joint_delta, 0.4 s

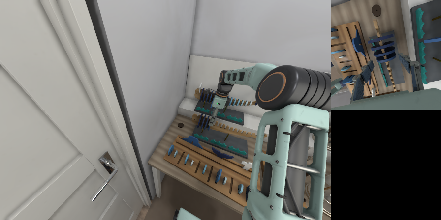R joints -5 41 13 75 -9 64 -71, 609 137 180, 1 1 -100, 100 0 1, 88. Torso joints 353. Base. Camera -4 173 699, 69 34 -64, 44 -90 0

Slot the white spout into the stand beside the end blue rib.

R562415500618514468463476 B500500500
